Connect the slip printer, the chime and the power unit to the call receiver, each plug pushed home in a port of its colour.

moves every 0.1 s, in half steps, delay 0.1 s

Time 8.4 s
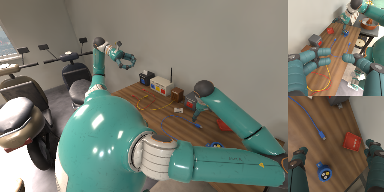C533 R569615385535585539587455519126t500425646i512574647m488574647e581595301 L476563428577552463454503411022t500521629i512482630m488482630e402595480

L511518447460518533500e494478500
L511516447456516535500e496478498
L512510451453512537500e497480500
L514506455450506540500e496478498
L516500461445502544500e493478498
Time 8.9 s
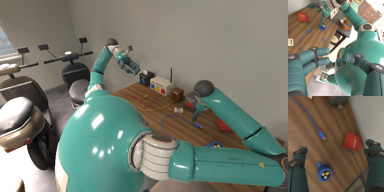C533 R569615385535585539587455519126t500425646i512574647m488574647e581595301 L479567415555553435449459424024t500521630i512480631m488480631e401588479

L521498470442498547500e493474495
L531494480440492549500e494478497
L540492493438486551500e493474495
L549496507435480553500e490478495
L558500523435472556500e486476491
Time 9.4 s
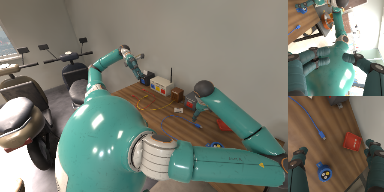C533 R569616385535585539587455519126t500425646i512574647m488574647e581595300 L487565407539527412487407465024t500521630i512480631m488480631e399581478

L567508539435466559500e486474491
L575522556435460562500e483474491
L577532573435454562500e484470488
L577550594432446565500e484476488
L578560619424436568500e482474486
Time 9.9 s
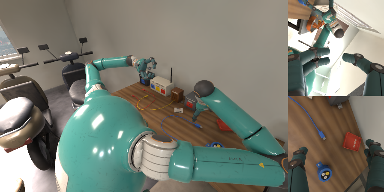C533 R569616385535585539587455519126t500425646i512574647m488574647e581595301 L506571422562502422542415531024t500521630i512480631m488480631e396574476

L574566644419426568500e484478488
L565566655416422562500e489482491
L548556645422426551500
L533548629433430542500
L521540610443436535500
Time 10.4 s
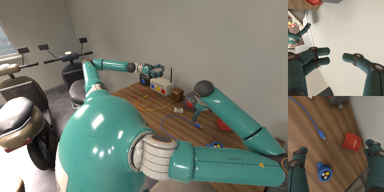C533 R569616385535585539587455519126t500425646i512574647m488574647e581596301 L524587460596509475526490596024t500521630i512480631m488480631e393570474

L515538591450444532500
L511540571459452529500
L506546554467460530500e523520514
L500550535476466533500e525526515
L493556519481476536500e528528516
